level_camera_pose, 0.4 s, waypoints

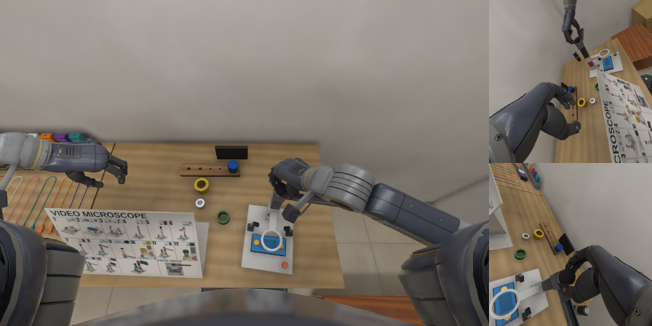R 103 555 235, -1 100 1, -57 -1 82, 29, tips 14 25 124, 23 69 125, 6 68 125, -10 43 56, -22 42 51. L -331 482 224, 0 100 0, -93 0 -36, 34, tips 15 -22 124, 24 -71 126, 6 -71 125, -10 -40 66, -21 -39 60. Base. Head 0 60. Camera 854, 0 87 49, 100 0 0
R526639309499600501443499582029t500500500i500500500m500500500r500500500l500500500 L417620306500600500407500464034t500500500i500500500m500500500r500500500l500500500 B500500500 E500500

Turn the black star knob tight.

R526639309500600501525499597014t503507499i500496499m500495499r499500500l501499501 L417621306500600500407500464034t499500500m500499500
